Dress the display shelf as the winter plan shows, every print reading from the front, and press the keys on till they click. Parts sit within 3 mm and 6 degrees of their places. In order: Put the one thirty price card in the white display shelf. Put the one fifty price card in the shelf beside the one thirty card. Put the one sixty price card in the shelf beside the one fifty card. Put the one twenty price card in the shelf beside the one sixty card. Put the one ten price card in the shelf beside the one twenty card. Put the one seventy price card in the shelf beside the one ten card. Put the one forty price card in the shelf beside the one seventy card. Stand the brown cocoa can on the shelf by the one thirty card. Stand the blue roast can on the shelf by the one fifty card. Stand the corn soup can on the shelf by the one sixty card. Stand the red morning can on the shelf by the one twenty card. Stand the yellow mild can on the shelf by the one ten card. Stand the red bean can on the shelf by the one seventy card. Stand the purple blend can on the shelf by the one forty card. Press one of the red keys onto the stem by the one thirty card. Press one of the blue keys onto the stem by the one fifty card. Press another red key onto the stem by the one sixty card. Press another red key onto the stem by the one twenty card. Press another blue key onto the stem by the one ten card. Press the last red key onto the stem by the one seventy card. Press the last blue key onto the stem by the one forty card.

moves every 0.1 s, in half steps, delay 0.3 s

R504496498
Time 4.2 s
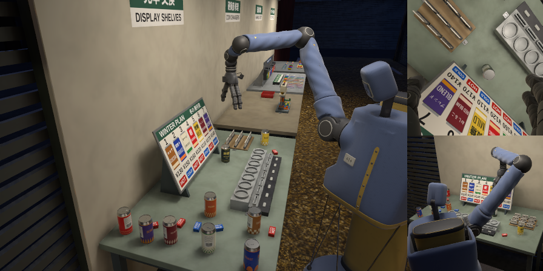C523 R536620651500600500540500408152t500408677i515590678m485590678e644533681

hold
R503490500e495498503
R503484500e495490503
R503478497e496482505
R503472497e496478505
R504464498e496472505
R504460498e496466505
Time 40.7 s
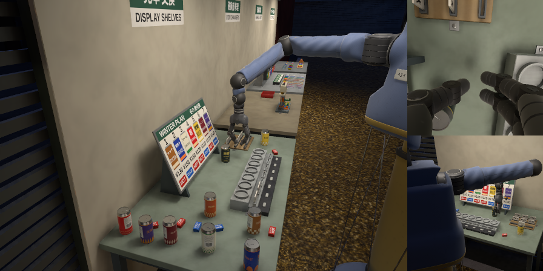C523 R550679650503600498594496466015t500480676i515518678m485518678e631545704

R488508622502500504500
R490512620
R489512614
R491512597503500503500
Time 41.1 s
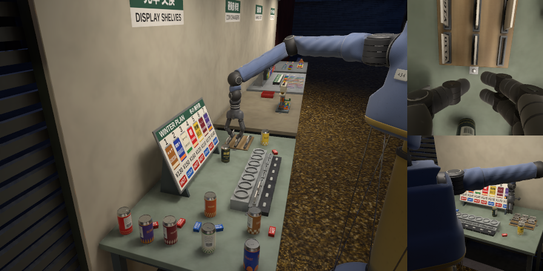C523 R546681678502600499594498465015t500480676i515518678m485518678e638545708

R493512570
R498512543
R499510520
R502506504
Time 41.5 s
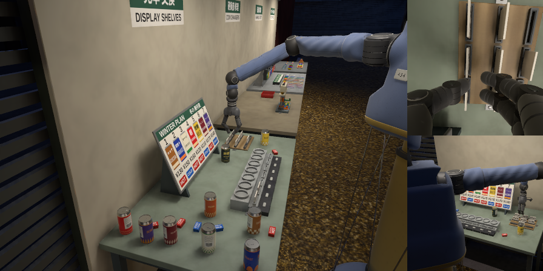C523 R544685702501600500594499465015t500480676i515518678m485518678e639546708

hold
R504498498
hold
hold
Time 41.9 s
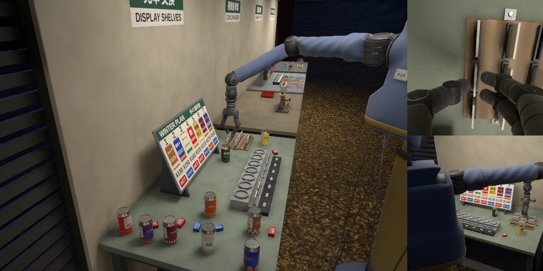C523 R543687706500600500594500465015t500480676i515518678m485518678e639546708

hold
hold
R503496497
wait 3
R503502497
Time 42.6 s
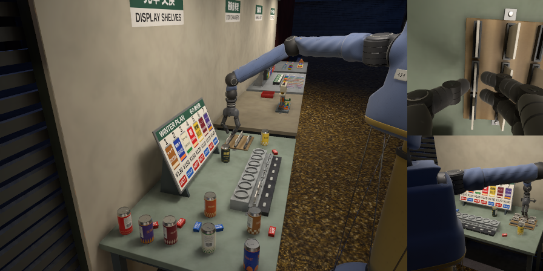C523 R543687706500600500594500465015t500480676i515518678m485518678e639546708

R501508496i500501500
R500512497500498503500t500504499i500498499m500497499
R501512498t500503500i500498500m500497500
R504510498t500505498i500497499m500497499
R503506497t500512495i500490497m500490497
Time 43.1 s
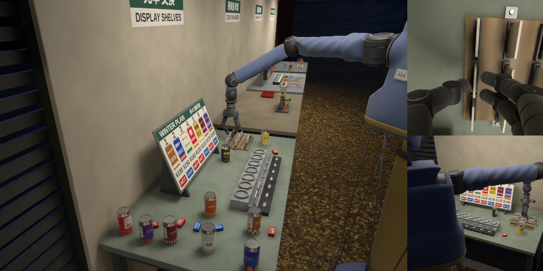C523 R543690706500600500594501466015t500481676i515518677m485518678e638547708

Rt500501500i500500501m500499500
Rt500507498i500495499m500494498
Rt500511495i500491496m500491496
R503498500t500519490i500485493m500485493
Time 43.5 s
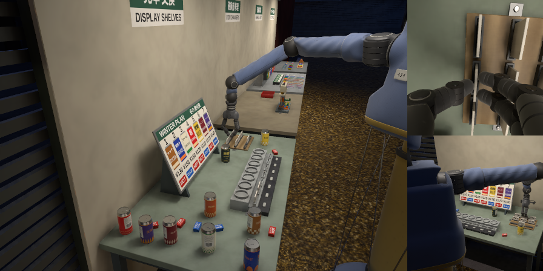C523 R543692706499600500594501466002t500488674i515512676m485512676e637547707

Rm500485493
Rt500519491i500485494m500484494
Rt500518491
hold
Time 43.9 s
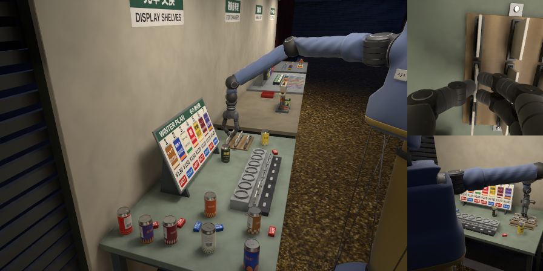C523 R543692706499600500594501466000t500491673i515511676m485511676e637547707

Rm500483493
R504494498
R504478498
R504454495
R506418484
R507390467
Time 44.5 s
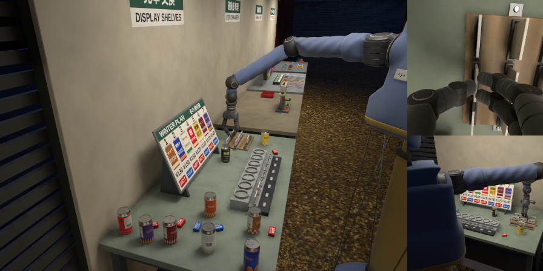C523 R543691706499600500594501466000t500491674i515511676m485511676e638547708

R513390438500500497500
R517404409
R519428388
R521450373
